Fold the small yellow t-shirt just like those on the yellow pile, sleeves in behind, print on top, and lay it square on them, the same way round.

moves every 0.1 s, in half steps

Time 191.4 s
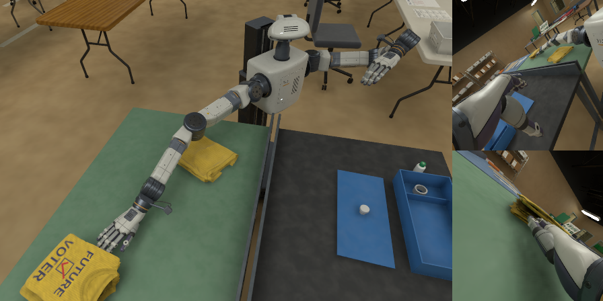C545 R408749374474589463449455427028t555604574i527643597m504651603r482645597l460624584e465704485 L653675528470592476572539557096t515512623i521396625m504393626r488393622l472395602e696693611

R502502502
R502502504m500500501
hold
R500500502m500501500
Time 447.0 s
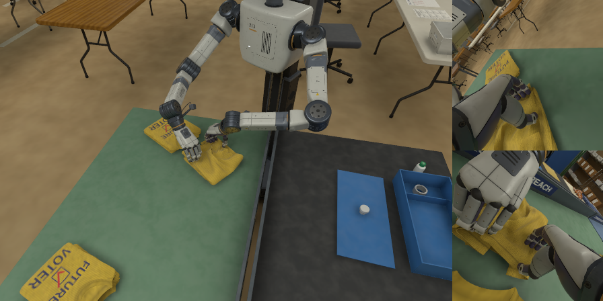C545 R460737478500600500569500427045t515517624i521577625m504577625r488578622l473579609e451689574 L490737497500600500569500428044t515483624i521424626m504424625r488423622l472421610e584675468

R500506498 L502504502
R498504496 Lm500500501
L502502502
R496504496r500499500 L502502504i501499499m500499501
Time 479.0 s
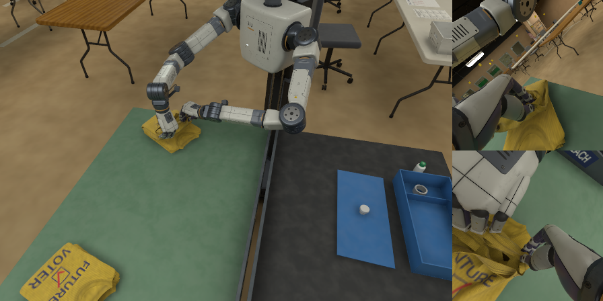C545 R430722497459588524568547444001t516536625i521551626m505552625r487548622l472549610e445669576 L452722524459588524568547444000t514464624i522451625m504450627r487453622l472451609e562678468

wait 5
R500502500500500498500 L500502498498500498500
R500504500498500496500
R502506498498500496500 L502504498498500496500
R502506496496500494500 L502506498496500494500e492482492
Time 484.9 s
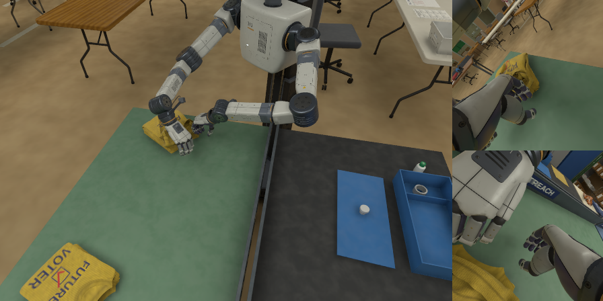C545 R453727478495600504578506437026t515526624i521568625m504568625r487568621l472570609e454671566 L474728504495600504578506437026t515474625i521433625m504433625r487432621l472430609e568661460

R510476490e496486498 L512476490
R506474496e492486500 L506474496
R502476498e490484502 L504474498
R502476498e488482502 L502474498
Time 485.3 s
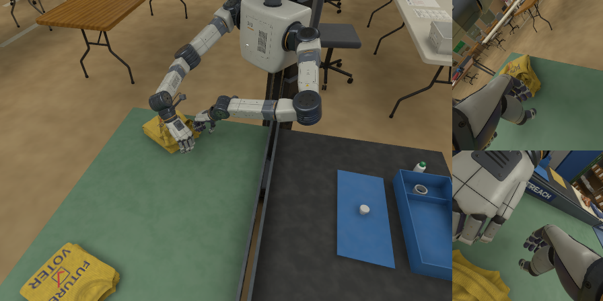C545 R454722477496600503578506437026t515526624i521568625m504568625r487568621l472570609e453668566 L476722504496600503578505437026t515474625i521433625m504433625r487432621l472430609e570658459

R502476498 L502476498
R502478500 L500478498
R502480500 L500480500
R500482500 L500484500
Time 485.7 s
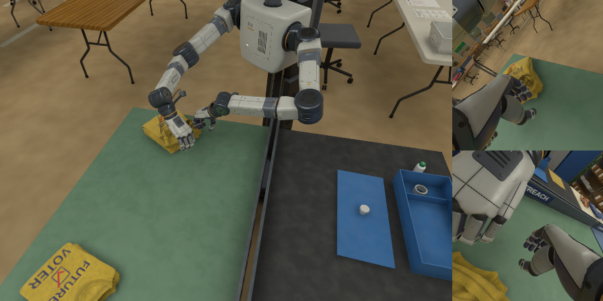C545 R454718477496600503578505437026t515526624i521568625m504568625r487568621l472570609e451665567 L476718503496600503578505437026t515474625i521433625m504433625r487432621l472430609e571657458

L500490500
hold
R500500500
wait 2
R494498504t500493500i500508500m500508500r500508500l500508500 L496498504t500508500i500492500m500492500r500492500l500492500
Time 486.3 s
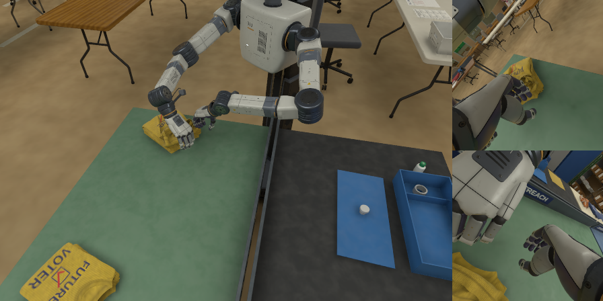C545 R454717476496600503578505437026t515526624i521568625m504568625r487568621l472570609e451665567 L476717503496600503578505437026t515474625i521433625m504433625r487432621l472430609e571656458

R490496506 L492496508
R486494508498500498500i500506500m500506500 L488494512498500498500
R482494510 L486494516
R478494514t500499500 L484492518
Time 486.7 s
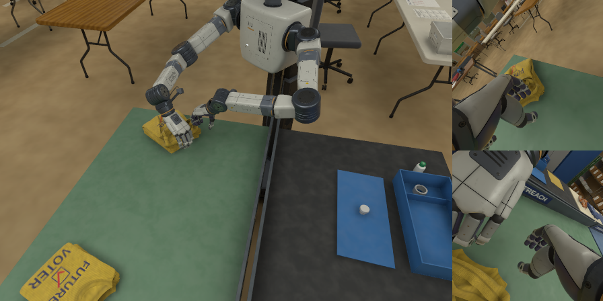C545 R452716478496600503578504437040t515519624i521575625m504575625r487575621l472578609e449665568 L474716505496600503578504437041t515481625i521425625m504425625r487425621l472423610e568656458

R476492518500500498500 L480492522498500498500
R470490522498500498500 L476490526
R464490525498500496500 L472492530498500498500
R460492529498500496500 L469492534498500496500
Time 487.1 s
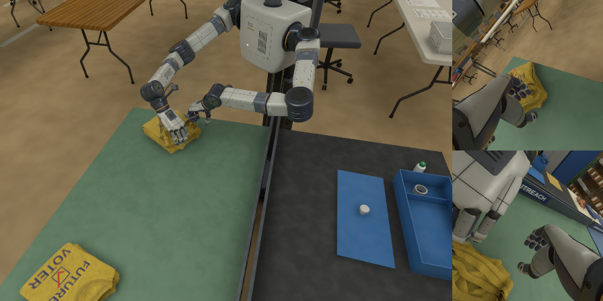C545 R447714482498600502578503437041t515519624i521575625m504575625r487575621l472578609e446665572 L470715510498600502578503437042t515482625i521425625m504425625r487424621l472423609e561655460

R458494529498500496500 L465494537e446492515
R456498531498500498500 L463496539498500498500
R456500531 L463498539
R458500533 L465500537
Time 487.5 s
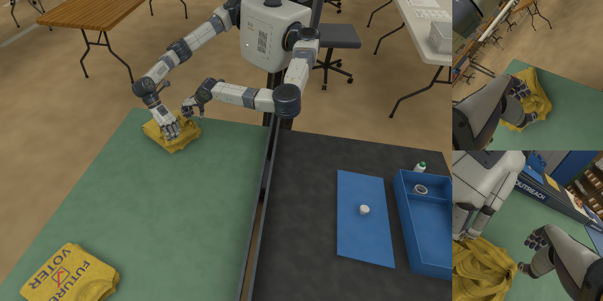C545 R437714488500600500578500437041t515519624i521575625m504575625r487575621l472578609e442665577 L462714518500600500578500437042t515482625i521425625m504425625r487424621l472423609e551654463

R460500531 L464502533
R464502527 L468502528500500500500
R470504522 L472502526
R474504518 L476502522
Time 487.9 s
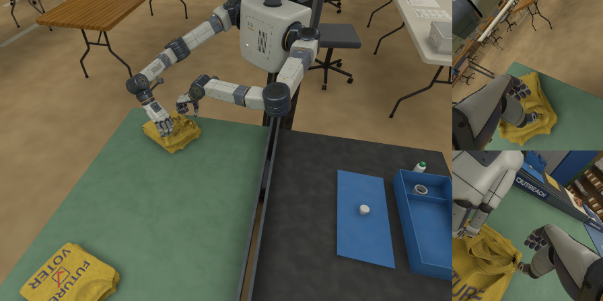C545 R430714494500600500578500437041t515519624i521575625m504575625r487575621l472578609e439665581 L455714524500600500578500437042t515482625i521425625m504425625r487424621l472423609e543655467

R478504516 L480504518
R482502512 L484504514
R486502510 L488502510
R492502506 L494500506
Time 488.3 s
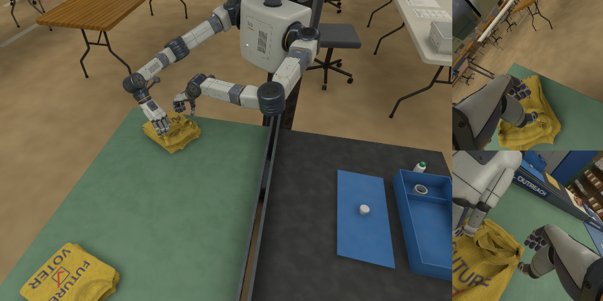C545 R426714496500600500578500437041t515519624i521575625m504575625r487575621l472578609e438665582 L452715527500600500578500437042t515482625i521425625m504425625r487424621l472423609e539656469

L498500502
hold
hold
R502502502t500492500i500508500m500508500r500508500l500507500 L498504498t500508500i500492500m500492500r500492500l501494500
R504504508 L498506494
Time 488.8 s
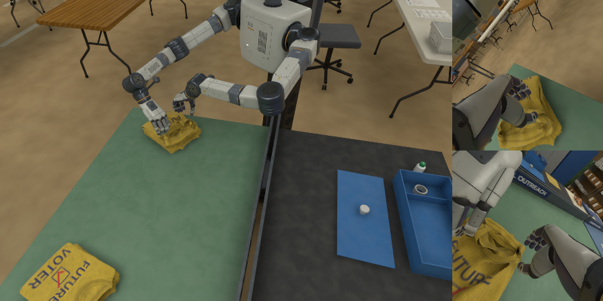C545 R426715497500600500578500437044t515517624i521576625m504577625r487577621l472579609e438665582 L451715527500600500578500437044t515483625i521423625m504423625r487423621l472421610e539656469

R506508512 L496508492l500494500e498496500
R508510514l500502500 L494510490i500498500l500497500
R508514516e490510524 L494514490
R508516518e490510526 L494520488
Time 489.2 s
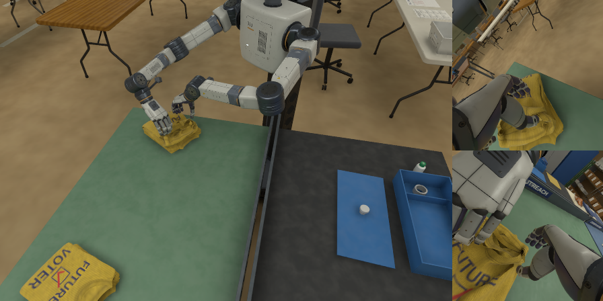C545 R427717500500600500578500437057t515511624i521583625m504583625r487583621l472585609e437668587 L450717526500600500578500437057t515489625i521417625m504417625r487417621l473415610e539657469

R510520518 L494524488
R508524516 L494526490
R506528510 L498528496
R502528506 L500530498
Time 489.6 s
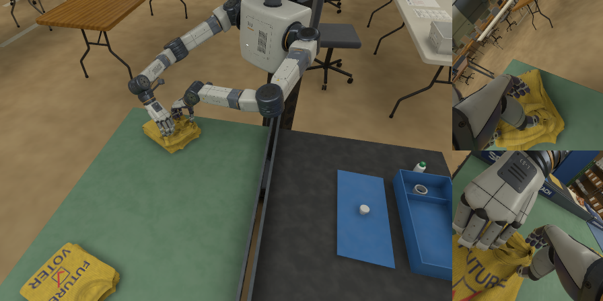C545 R429721503500600500578500437057t515511624i521583625m504583625r487583621l472585609e436671591 L449722524500600500578500437057t515489625i521417625m504417625r487417621l473415610e538659470

R502532502 L500530498
R500532500 L500530500
R500528500 L500528500
R500526500 L500524500
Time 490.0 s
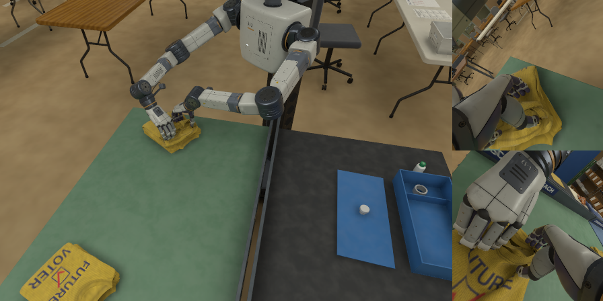C545 R429728503500600500578500437057t515511624i521583625m504583625r487583621l472585609e437673590 L449728524500600500578500437057t515489625i521417625m504417625r487417621l473415610e538663471

R500522500 L500520500
R500520500 L500518500
R500516500 L500514498
R500512500 L500510500
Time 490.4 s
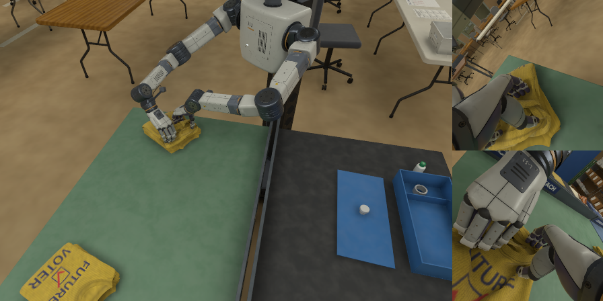C545 R429732503500600500578500437057t515510624i521583625m504583625r487583621l472585609e439675589 L449732524500600500578500437057t515489625i521417625m504417625r487417621l473415610e538665472

R500508500 L500508500
hold
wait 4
Rt500501501m500501501r500500501
Rt500492501i500509501m500511501r500510501l500509498 L500504498t500510499i500490500m500490500r500491500l500495499
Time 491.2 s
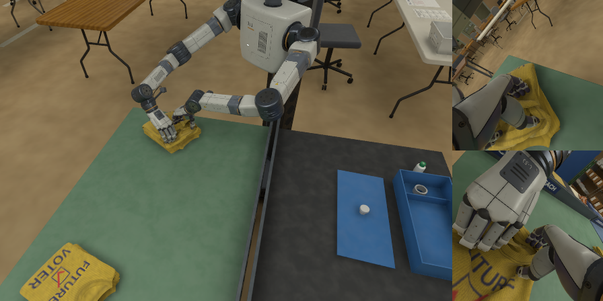C545 R429732503499600500578500437058t515510624i521583625m504583625r487583621l472585609e439675589 L449732524499600500578501437057t515490625i521417625m504417625r487417621l473415610e539665472

R502506498t501477499i500521500m500526500r501521500l500518494 L504504496t500525498i499475498m500475500r500481500l500485495
R504508496t501472495m500531498r501528497l500517493 L506504496t501529496i499472496m500470499r500477500
R504508496t501475493m500526496r501524496 L504504496t501517497i500479494m501473497r501481499l499488494
R502504496i500504499m500505499r500508499l500503498 L504504496t500503499i500492496m501483496r501488498l499493496
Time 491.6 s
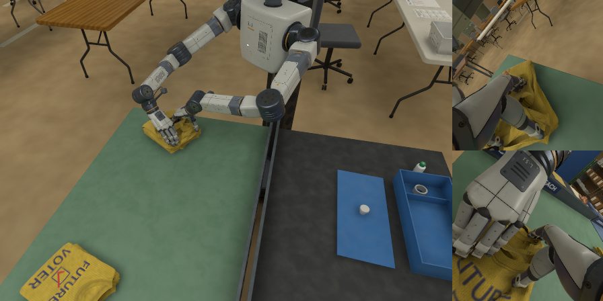C545 R430732502499600500578501437096t515485621i521604625m504614624r488612620l472602604e439675589 L450732523499600500578501437096t516517621i520389622m504389625r487393622l473400605e540665472

R504500496t501494497m500494501r499496501 L504502496t500496501i500502501r501493498
R504500496t501501501m500491502r499492502 L506502498i500506503m500497499r500497499
R506500494t501505503m500494501 L506502496t500498501m500501500
R506500494t501509504 L506502496i501505502m499504501r500504501
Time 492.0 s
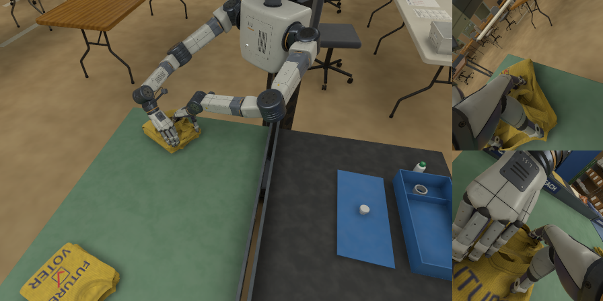C545 R431733501500600500578501437096t516481620i521604625m504607625r487607621l472601604e440675588 L451733522500600500578501437096t515513622i521391623m505382622r488387620l472398604e541665471

R506500494t500509503m500499500 L506502496i501504502m499506502r500506502
R506500494t500509503 L506502494m499508502
R506502494t499508502 L508502494i500504501m500508502
R506502494t499507502 L508502494m500508502r499502500
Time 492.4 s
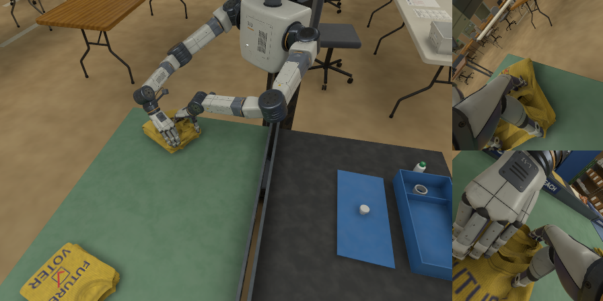C545 R432732501500600500578501437096t516488623i521604625m504606625r487607621l472602604e440675587 L452733521499600500578501437096t515512623i521395624m504387624r488392622l472398604e542665470

R506502494t499506501 L506504494m500507501
R506500496 L506504494m500506501
R506502496t500502500 L506504494i500497499m500505501
R504502496t500500499 L506504494i500496499m500505501
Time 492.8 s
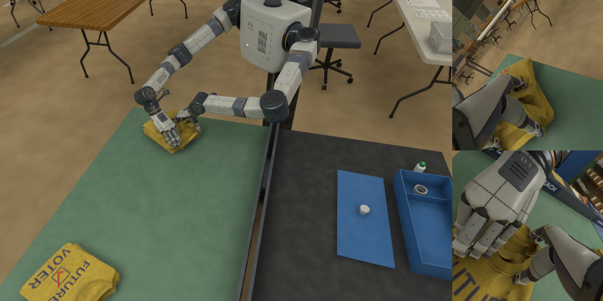C545 R433732500499600500578501437096t515493624i521604625m504606625r487607621l472602604e440675587 L453733521499600501578501437096t515512623i521398626m504393625r487393621l472398604e543665470

R504502496 Li500495498
L504504496
hold
Rt500502501
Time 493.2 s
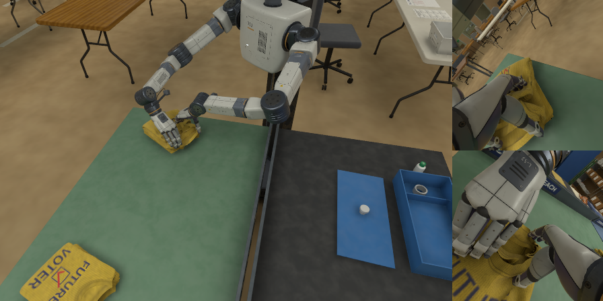C545 R434732499500600500578501437096t515491623i521604625m504606625r487607621l472602604e441676586 L454733520499600500578501437096t515512623i521393623m504393625r487393621l472398604e544666469

Lm501504501
hold
Rt500501500 Li501500500
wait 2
Li500501500m500504502
Li500502500
Li500503501
Rt501501501 Li499504502
Li499506502m500504500
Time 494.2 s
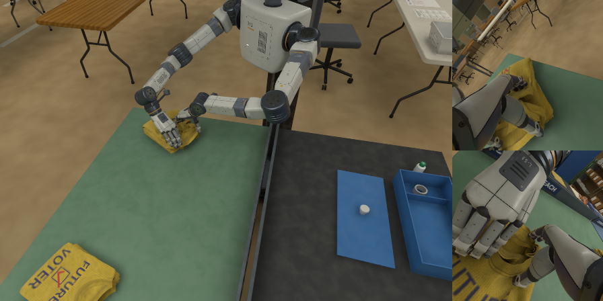C545 R434732499499600500578501437096t515491623i521604625m504606625r487607621l472602603e441676586 L454733520499600501578501437096t515512623i522395624m504394626r487393621l472398603e544665469

Li499507502m500503500
Rt500501500
Li500504501
Li500504501m500502500
hold
Li500504501
Lm500501500
hold
hold
Lm500500501
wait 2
Lm500499500
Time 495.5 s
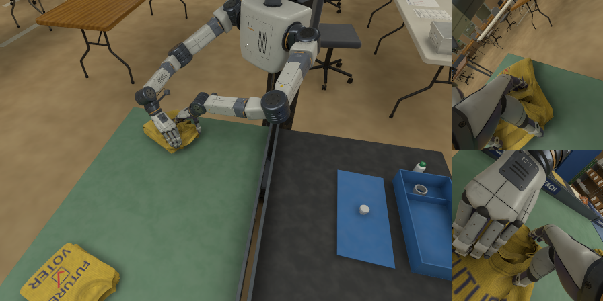C545 R434732499499600500578501437096t516492623i521604625m504606625r487607621l472603603e441676586 L454733520499600501578501437096t515512623i521401626m504395626r487394621l472397603e544665469

hold
hold
Rt501500500
hold
Li501504501m500499500
hold
Lm500498499
hold
Lm499498499
Lm499498500
hold
Li500503500
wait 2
Rt499500500 Li499503501
Li499504501
Li499505501
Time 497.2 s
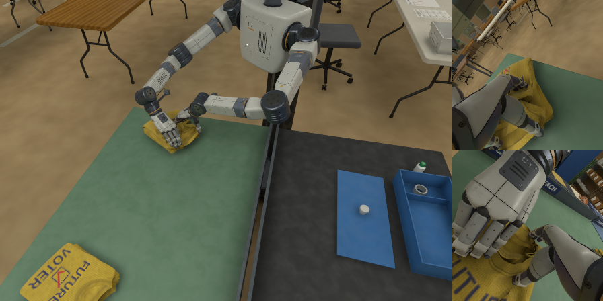C545 R434732499499600500578501437096t516492623i521604625m504606625r487607621l472603603e441676586 L454733520499600501578501437096t515512623i520403626m504394626r487394621l472397603e544665469

Li500505501
Li500505501
Rt501500500
Li500505501m501499501
Li500506501
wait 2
Li500505501
R500498498 L502502498e492490500
R502494498 L502498498m500499499e496488498
R504492496 L504494496
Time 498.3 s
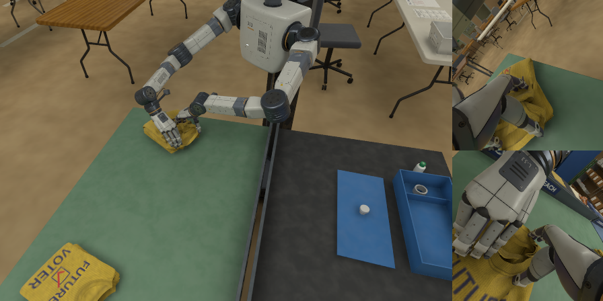C545 R434732499500600500578501437096t516492623i521604625m504606625r487607621l472603603e441675586 L455732520499600501578501437096t515512623i520406627m504393626r487394621l472397603e544664469

R504490496t499500500 L506492496
R504486496t499499500 L504488496
R504482496t499497500 L504484496i500501500
R502480498t500497500 L502478498i501498500m500501500
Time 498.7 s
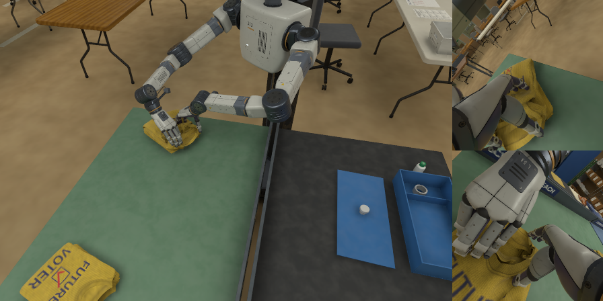C545 R435729498500600500578500437096t515489623i521604625m504606625r487607621l472603603e440675586 L456729519500600500578500437096t515512623i520408627m504393625r487394621l472397603e545663468

R500476498 L500476500i501489498
R498472500t500499500 L498472502i500488497
R496470502e488484506 L496470504i500490497
R494470504 L494468506
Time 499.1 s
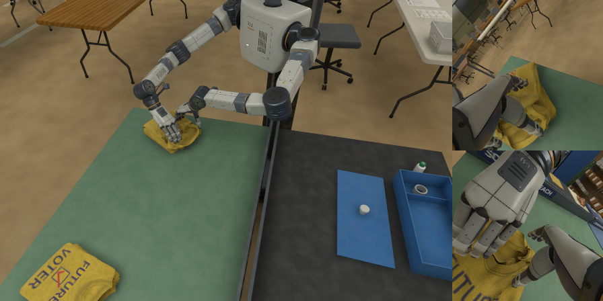C545 R434723498500600500578500437096t515488623i521604625m504606625r487607621l472603603e439672587 L455724519500600500578500437096t515512623i521395624m504394625r487394621l472397603e545660467

R492470502 L494470508
R490474504 L494472510
R488478504 L492478510
R484482506 L488482512
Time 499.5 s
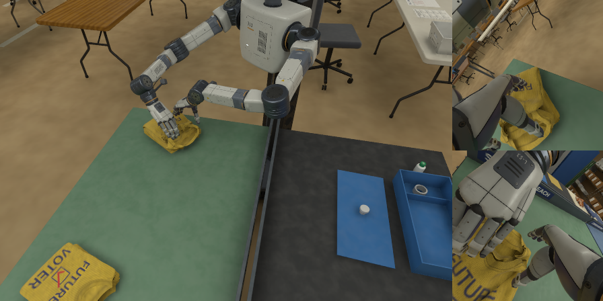C545 R433718499500600500578500437096t515488623i521604625m504606625r487607621l472603603e437670588 L454719521500600500578500437096t515512623i521394624m504394625r487394621l472397603e543658467

R482484506 L486484514
R482488508 L486486514
R482492508 L486490512
R484494506 L488492510
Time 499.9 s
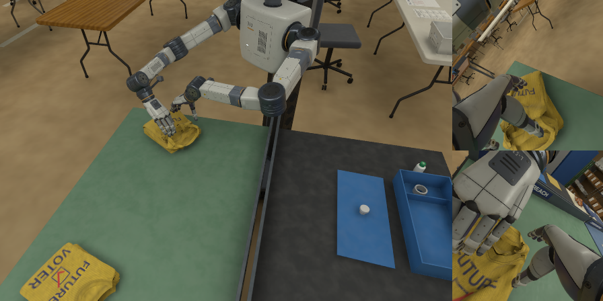C545 R428715501500600500578500437096t515488623i521604625m504606625r487607621l472603603e436668588 L451716524500600500578500437096t515512623i521394624m504394625r487394621l472397603e540657469

R488494504 L490494510
R490496504 L490496508
R490498504 L492496508
hold
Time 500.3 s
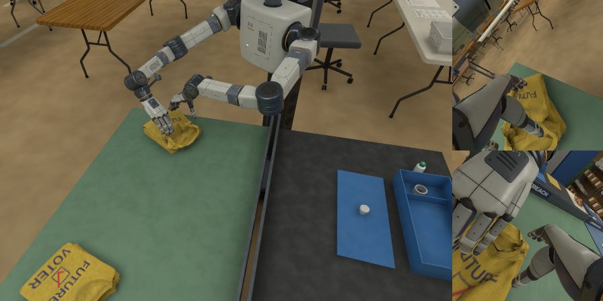C545 R426715501500600500578500437096t515488623i521604625m504606625r487607621l472603603e436667588 L449715526500600500578500437096t515512623i521394624m504394625r487394621l472397603e538656470

hold
R500498500
hold
hold
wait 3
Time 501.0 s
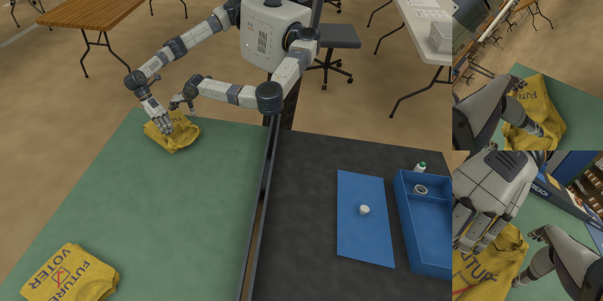C545 R426715501500600500578500437096t515488623i521604625m504606625r487607621l472603603e436667588 L449715526500600500578500437096t515512623i521394624m504394625r487394621l472397603e538656470

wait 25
R500502500t500517502i500488501m500488500r500487500l500490505 L502500500500496500500t500489501i500517501m500513500r500512500l500510505e500492498
L502500498500492500500
R502502498t500515501i500488500m500488500r500488500l500490505 L504500498500490502500t500486501i500515501m500512500r500512500l500510505
Rt500510499i500491499m500488500r500488500l501489502 L506500498500490502500t500488500i500513500m500512500r500512500l501511503
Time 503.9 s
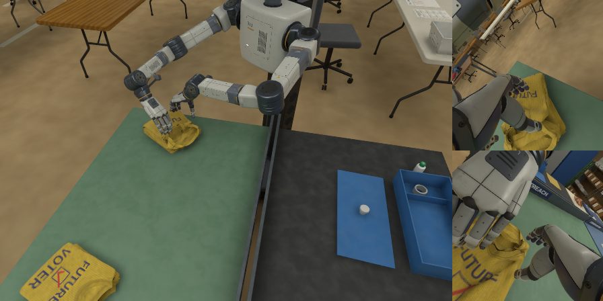C545 R426715501500600500578500437077t515502625i521593626m504596625r487595621l472594607e436667588 L449715526500600500580500440080t515502624i521410625m504405625r487404621l472405607e538655469

R504502498t500510500i500490500m500488500r500487500l501489501 L506500498500490500500t500487500i500513500m500512500r500512500l501511502
Rt500513500i500488500m500488500r500488500l500487500 L506500498500488500500t500488500i500512500m500512500r500512500l500513500
R502502498t500511500i500488500m500488500r500488500l500495500 L506500498500486500500t500489500i500505500m500512500r500512500l500509500
R502502498t500502500i500499500m500499500r500496500 L508500496500484502500t500498500m500501500r500508500
